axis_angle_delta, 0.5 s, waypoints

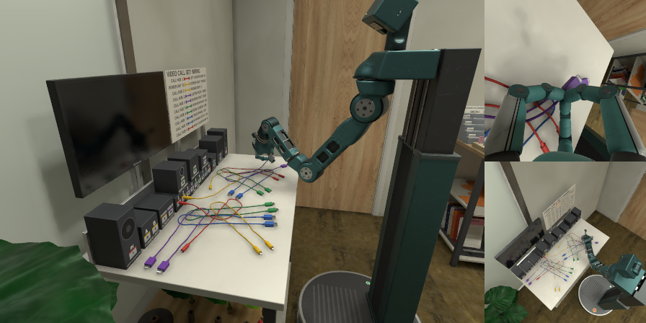R 453 -297 55, -24 -54 -81, -96 1 28, 1, tips 0 -10 137, 5 3 134, -9 5 137. Base. Camera 297 1013 535, 21 -91 -35, -98 -22 -1

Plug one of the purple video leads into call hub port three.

position: 4.9 10.5 0.7; rotation: -0.03 -0.01 1.00 30.9; gripper: 0.0; thumb: 0.0 1.3 -1.0; index: -1.4 -0.8 -1.2; middle: 1.8 -1.0 -1.6
base: 0.0 0.0 0.0
